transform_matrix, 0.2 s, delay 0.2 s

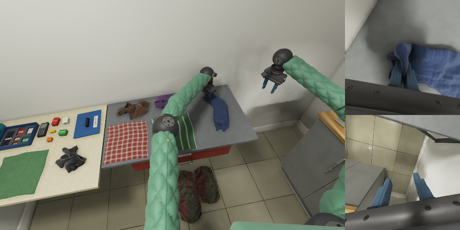R 771 -577 911, 0 0 -100, 94 35 0, 47. L 967 -292 777, 6 -17 -98, -95 -31 0, 7. Base. Camera 145 148 1645, 64 -13 -75, -28 -96 -7
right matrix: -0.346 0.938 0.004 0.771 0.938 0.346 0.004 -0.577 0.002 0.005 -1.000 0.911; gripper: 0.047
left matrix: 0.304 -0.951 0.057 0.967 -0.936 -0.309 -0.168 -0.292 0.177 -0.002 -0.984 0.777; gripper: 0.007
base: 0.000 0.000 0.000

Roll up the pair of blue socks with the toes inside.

right matrix: -0.330 0.944 0.009 0.770 0.943 0.329 0.038 -0.570 0.033 0.021 -0.999 0.911
left matrix: 0.289 -0.956 0.050 0.961 -0.944 -0.293 -0.153 -0.292 0.161 -0.003 -0.987 0.790; gripper: 0.004
